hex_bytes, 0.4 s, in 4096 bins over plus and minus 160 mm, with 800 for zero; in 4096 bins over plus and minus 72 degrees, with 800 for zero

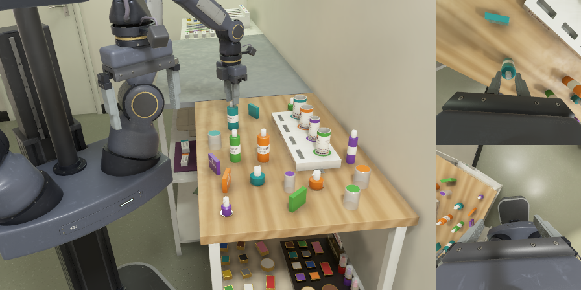R -140 254 604, 0 100 0, -77 0 -64, 110. L 23 455 1149, 0 100 -1, 53 0 -85, 29. Base. Camera 564, -3 48 88, 100 5 0

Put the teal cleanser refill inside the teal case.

80080480080080080000080280085C800800800FEE800800800
